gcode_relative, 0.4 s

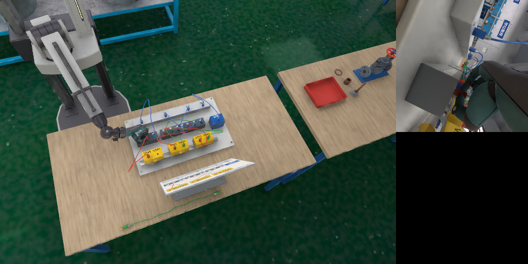R 648 336 876, 72 61 -34, -64 77 0, 0, tips 19 36 105, 20 58 104, 7 32 69, -8 29 64, -17 31 57. Base. Camera 1286 266 2276, -37 23 -90, 36 93 9

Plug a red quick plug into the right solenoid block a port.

G91 G1 X0.0 Y0.0 Z0.0 A0.0 B0.0 C0.0 S0.6
M100 (thumb) -0.9 -17.0 13.7
M100 (index) -2.6 16.2 10.1
M100 (ring) -1.3 -0.4 0.9
M100 (little) -2.3 -0.2 -1.0
